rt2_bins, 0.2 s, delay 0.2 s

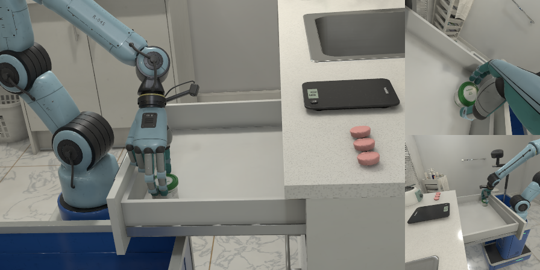R 66 -240 59, 0 0 -100, -100 2 0, 75, tips 18 8 148, 29 101 149, 8 101 149, -12 48 71, -25 48 64. Camera -1082 -517 724, 89 14 -43, 11 -99 -9

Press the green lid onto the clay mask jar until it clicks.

0 128 128 134 128 128 128 85 128 129 128 128 128 128 128 128 128 128 128 130 128 128 129
